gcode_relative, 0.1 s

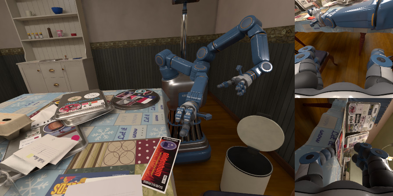R 760 -244 792, 85 -53 -8, 6 -6 100, 40, tips 0 -32 116, 15 30 117, -16 30 117. L 494 101 823, 17 -91 -38, -98 -13 -12, 115, tips 0 72 116, 15 -71 117, -15 -71 117. Camera 1192 -394 1092, -92 5 -38, 8 99 -6

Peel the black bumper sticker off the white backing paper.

T1 G91 G1 X-0.5 Y0.0 Z-8.9 A0.0 B0.0 C0.0 S39.5
